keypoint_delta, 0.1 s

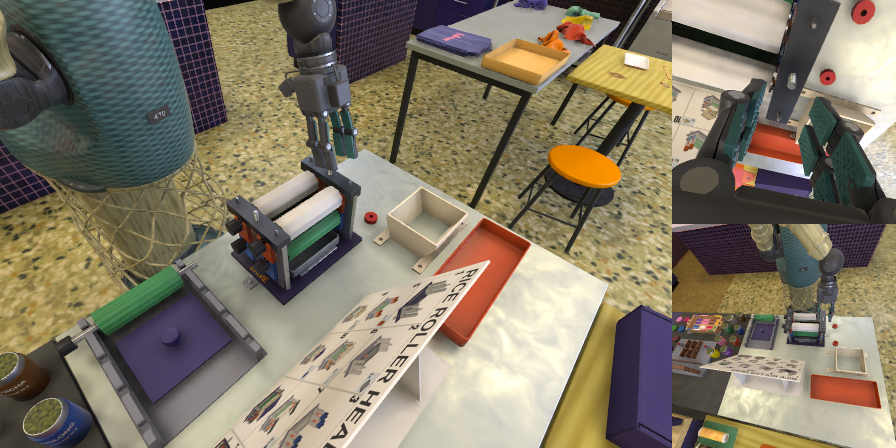R 17 367 524, 23 95 -21, 68 0 73, 44. Base. Camera 1432, 4 73 68, 100 -5 0

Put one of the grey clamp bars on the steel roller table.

R500508501 B500500500
